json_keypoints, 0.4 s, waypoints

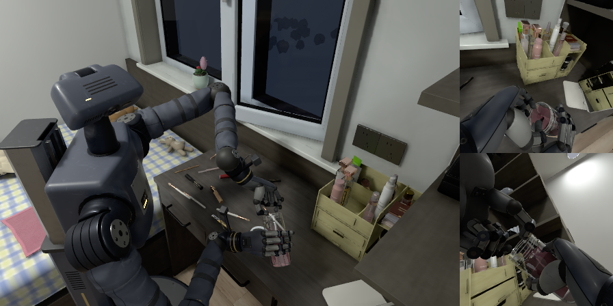R 533 -68 136, 99 10 -8, 13 -70 70, 36, tips 15 22 125, 20 81 127, 4 63 125, -13 78 122, -27 83 109. L 497 -28 182, 16 -66 -73, -84 -48 24, 15, tips 17 -25 107, 17 -67 108, 6 -44 68, -10 -41 60, -22 -41 54. Base. Camera 302 -675 880, 8 81 -57, 99 -10 0
{"right": {"points": [414.4, -80.2, 145.7, 529.7, -48.4, 116.3, 537.0, -87.6, 155.2], "thumb": [15.2, 21.6, 125.3], "index": [20.4, 81.0, 127.3], "middle": [4.3, 63.5, 125.3], "ring": [-12.6, 77.7, 121.9], "little": [-27.5, 82.8, 109.0]}, "left": {"points": [477.7, 50.7, 270.3, 482.7, -36.8, 186.4, 512.2, -19.8, 177.9], "thumb": [17.4, -25.4, 106.7], "index": [17.4, -66.8, 107.9], "middle": [6.4, -44.1, 68.3], "ring": [-9.7, -41.2, 59.7], "little": [-21.9, -41.3, 53.8]}, "base": [0.0, 0.0, 0.000]}

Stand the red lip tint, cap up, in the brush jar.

{"right": {"points": [413.9, -80.8, 145.7, 530.1, -53.7, 121.2, 535.6, -82.8, 150.2], "thumb": [14.5, 53.8, 117.4], "index": [20.5, 70.4, 128.1], "middle": [4.4, 53.5, 122.3], "ring": [-12.6, 71.5, 120.8], "little": [-26.7, 75.4, 109.9]}, "left": {"points": [475.2, 62.4, 280.2, 479.2, -25.5, 196.6, 510.5, -7.6, 187.5], "thumb": [17.5, -23.9, 106.4], "index": [17.3, -69.4, 107.8], "middle": [6.4, -43.3, 74.2], "ring": [-9.7, -40.2, 64.7], "little": [-20.9, -39.3, 58.8]}}
